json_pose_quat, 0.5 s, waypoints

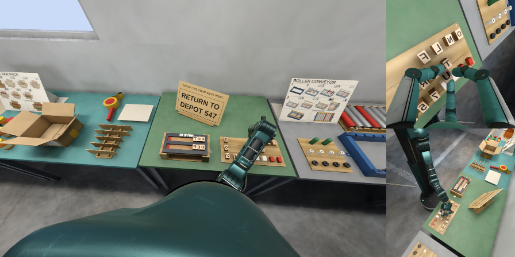R 559 -258 918, 13 -53 -84, -75 -60 27, 24, tips 0 -23 152, 11 6 148, -21 12 152. Base. Camera 101 20 1554, 57 16 -81, 27 -96 0
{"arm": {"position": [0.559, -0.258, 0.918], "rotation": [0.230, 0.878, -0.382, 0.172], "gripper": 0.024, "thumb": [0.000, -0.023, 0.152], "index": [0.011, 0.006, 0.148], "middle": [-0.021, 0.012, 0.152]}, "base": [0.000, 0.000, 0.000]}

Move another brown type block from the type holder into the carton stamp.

{"arm": {"position": [0.521, -0.073, 0.947], "rotation": [0.229, 0.877, -0.388, 0.167], "gripper": 0.009, "thumb": [0.000, -0.015, 0.148], "index": [0.011, 0.006, 0.147], "middle": [-0.010, 0.006, 0.147]}}
